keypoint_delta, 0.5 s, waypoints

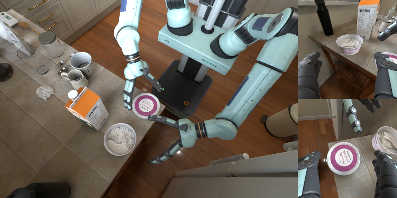R 2 670 349, 26 80 -53, -81 -12 -58, 152, tips 0 -92 177, 15 90 178, -15 90 178. L 47 670 150, -91 41 -8, -8 0 100, 152, tips 0 92 177, 15 -91 178, -15 -91 178. Camera 1651, 3 89 45, 100 -4 0

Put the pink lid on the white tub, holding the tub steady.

R507508493496503501495502503t500500500i500500500m500500500 L490509497497497498499496498
